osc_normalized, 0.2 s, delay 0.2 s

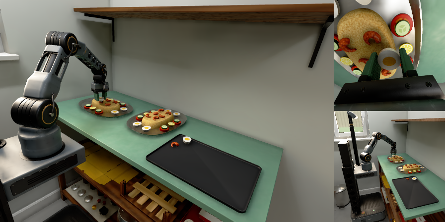R 508 220 89, -1 -1 -100, -99 10 0, 42. Base. Camera -201 -759 495, 78 50 -38, 57 -82 8

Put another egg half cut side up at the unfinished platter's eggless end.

[0.048, 0.320, -0.014, 0.009, 0.012, 0.034, 0.15, 0.000, 0.000, 0.000]
